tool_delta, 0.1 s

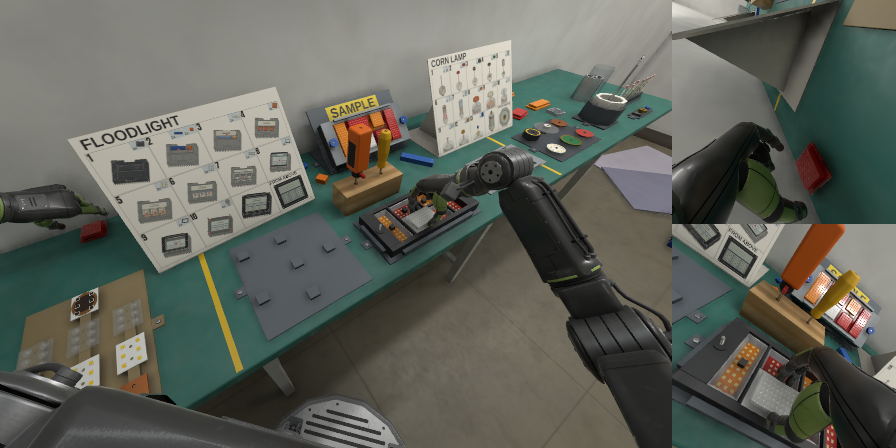R 217 460 445, -4 100 -2, -52 0 85, 41, tips 15 18 124, 24 72 126, 6 75 125, -10 43 56, -22 42 51. L -619 460 429, -28 83 47, -86 0 -51, 50, tips 15 -2 125, 15 -91 125, 6 -44 75, -10 -40 66, -22 -39 59. Base. Head 12 48. Camera 507, 0 74 67, 100 0 0

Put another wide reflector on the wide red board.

R500498512502500500485t501519496i499493499m500489498r500499500l501500500 L500500500500500500499t500500500i500500500m500500500r500500500l500501500 B500500500
